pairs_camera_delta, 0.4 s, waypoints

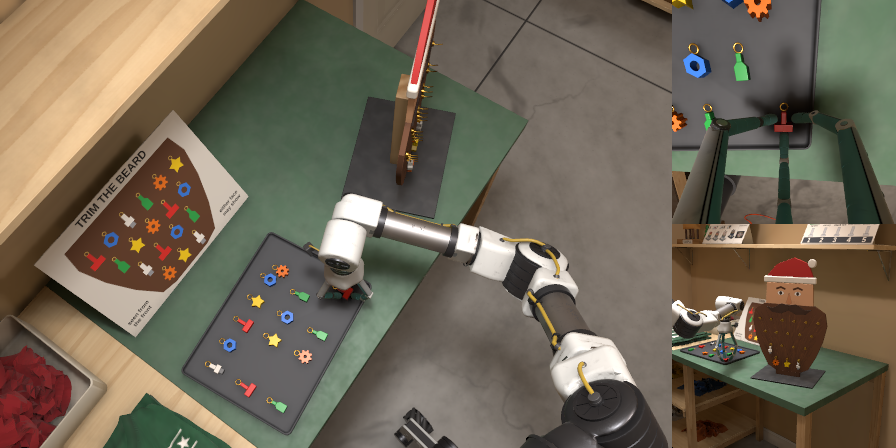R 23 153 1447, 4 38 92, 87 -47 16, 26, tips 0 -18 200, 17 10 200, -17 10 200. Base. Camera 1415, -3 -38 -93

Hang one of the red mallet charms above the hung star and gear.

position x=+0 y=+2 z=+4 rotation rx=+0.1 ry=-0.2 rz=+0.0 grip=-25 thumb thumb_x=+0 thumb_y=+9 thumb_z=+0 index index_x=-7 index_y=-4 index_z=+0 middle middle_x=+7 middle_y=-4 middle_z=+0 | base forward=+0 left=+0 turn_left=+0.0
